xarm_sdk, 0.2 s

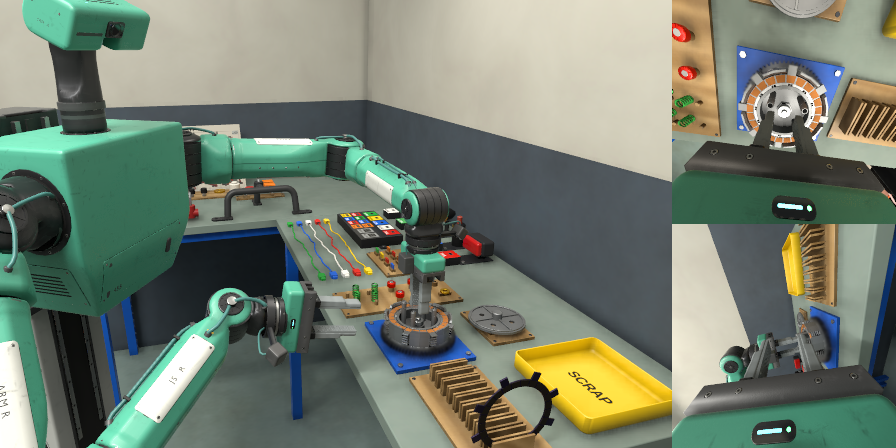R 535 4 148, 85 50 -16, -14 -8 -99, 40. L 635 194 91, 0 0 -100, 52 -86 0, 29. Base. Camera 714 -750 585, -25 91 -33, 97 26 0
right.set_servo_cartesian([534.8, 4.4, 147.5, -99.3, -0.1, -59.4])
right.set_gripper_position(313)
left.set_servo_cartesian([635.2, 193.7, 90.6, 179.9, 0.1, 31.0])
left.set_gripper_position(222)
base.move(0.0, 0.0, 0.0)

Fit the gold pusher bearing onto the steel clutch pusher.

left.set_servo_cartesian([638.7, 210.9, 118.0, 179.9, 0.1, 31.0])
left.set_gripper_position(292)
base.move(-0.1, -0.1, 0.0)
